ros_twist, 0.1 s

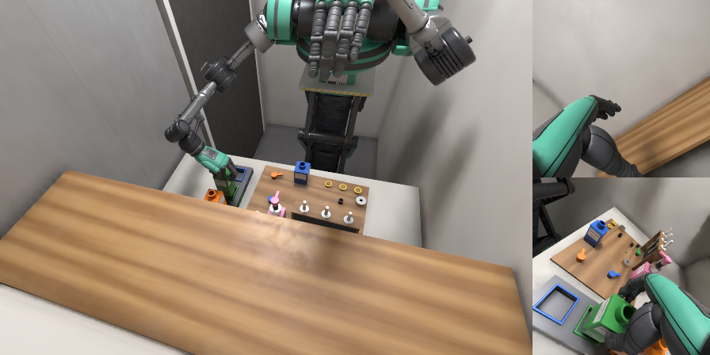R 480 -315 141, 2 0 -100, 0 100 0, 48, tips 15 12 124, 24 75 126, 6 74 125, -10 42 56, -22 42 51. L 582 2 625, 50 0 -87, -87 0 -50, 96, tips 15 12 123, 21 -106 124, 4 -106 125, -13 -107 122, -28 -104 102. Base. Camera 980 46 855, -57 -23 -78, -28 96 -8

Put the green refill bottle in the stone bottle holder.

right_twist: {linear: {x: 0.004, y: 0.004, z: -0.016}, angular: {x: 0.03, y: 0.08, z: 0.04}}
right_gripper: {position: 0.033}
right_thumb: {thumb_x: 0.000, thumb_y: 0.000, thumb_z: 0.000}
right_index: {index_x: 0.000, index_y: 0.000, index_z: 0.000}
right_middle: {middle_x: 0.000, middle_y: 0.000, middle_z: 0.000}
right_ring: {ring_x: 0.000, ring_y: 0.000, ring_z: 0.000}
right_little: {little_x: 0.000, little_y: 0.000, little_z: 0.000}
left_twist: {linear: {x: 0.000, y: 0.000, z: 0.000}, angular: {x: 0.00, y: 0.00, z: 0.00}}
left_gripper: {position: 0.096}
left_thumb: {thumb_x: 0.000, thumb_y: 0.000, thumb_z: 0.000}
left_index: {index_x: 0.000, index_y: 0.000, index_z: 0.000}
left_middle: {middle_x: 0.000, middle_y: 0.000, middle_z: 0.000}
left_ring: {ring_x: 0.000, ring_y: 0.000, ring_z: 0.000}
left_little: {little_x: 0.000, little_y: 0.000, little_z: 0.000}
cmd_vel: {linear: {x: 0.000, y: 0.000}, angular: {z: 0.00}}
